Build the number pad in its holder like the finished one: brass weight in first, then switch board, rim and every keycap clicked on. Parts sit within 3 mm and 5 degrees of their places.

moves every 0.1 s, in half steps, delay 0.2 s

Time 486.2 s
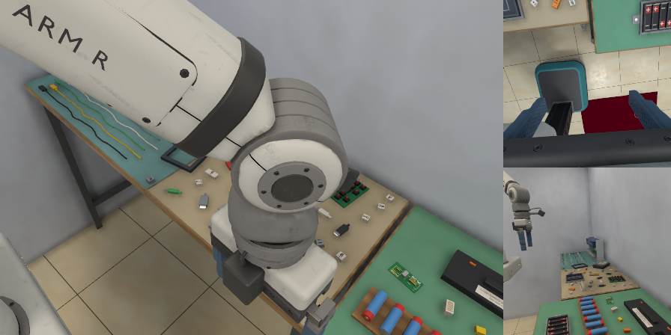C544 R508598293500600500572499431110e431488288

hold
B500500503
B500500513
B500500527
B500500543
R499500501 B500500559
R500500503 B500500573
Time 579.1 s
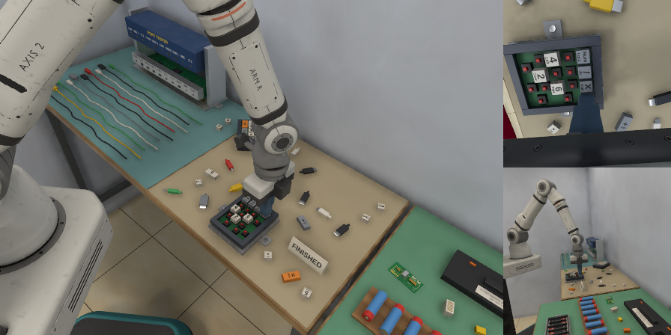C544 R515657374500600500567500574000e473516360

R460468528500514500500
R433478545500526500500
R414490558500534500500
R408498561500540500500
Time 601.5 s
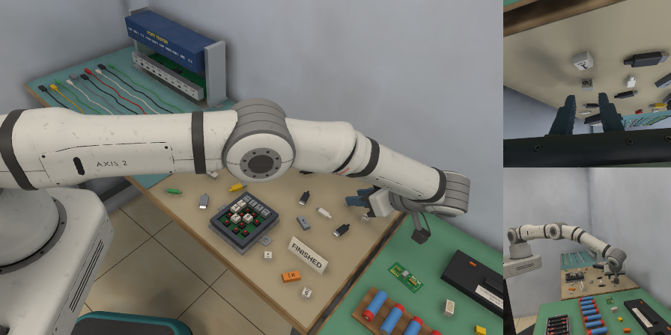C544 R568658387458571556420500441030e506583346

R500524500
R500514500
R500506500
R500500500
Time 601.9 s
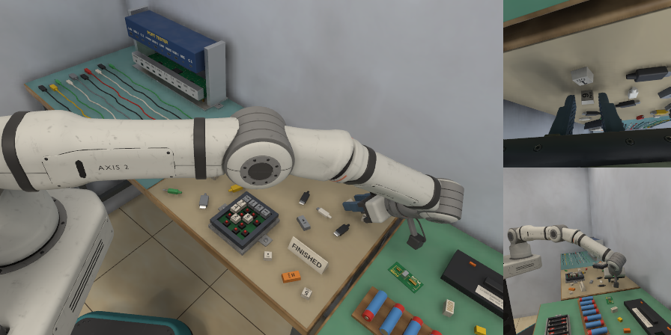C544 R567663387458571556420500440030e506587347

R499500499501500499484
hold
R500498500500500500500
hold
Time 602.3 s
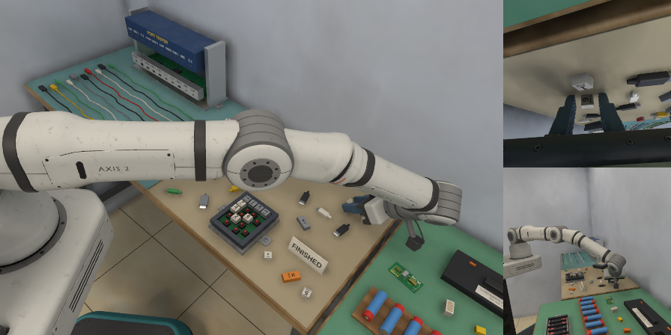C544 R567664387458571557420500440028e506586346

R500500500500500500495
R500500500
hold
hold
R500486500496500499500
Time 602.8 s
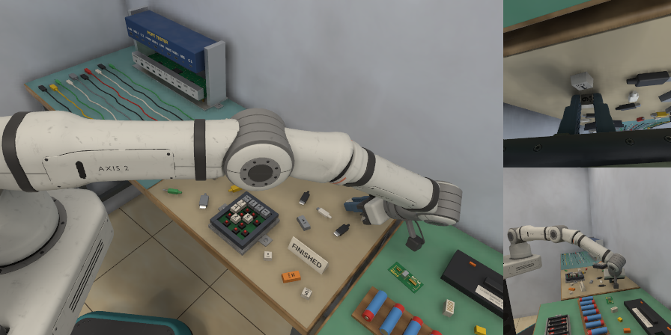C544 R567663387458571557420500441016e506586346

R500472500490500493500
R499470501471500478500
R499478501451500464500
R499482501440498455500
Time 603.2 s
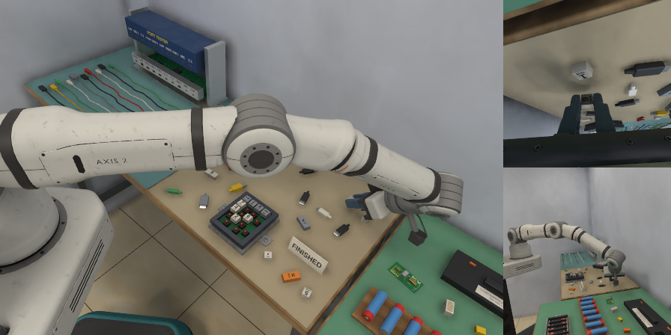C544 R567660387464579549419500441016e505574349

R499486499439498454500
R499490499437500455500
R499494499437500455500
R499502501439500454500
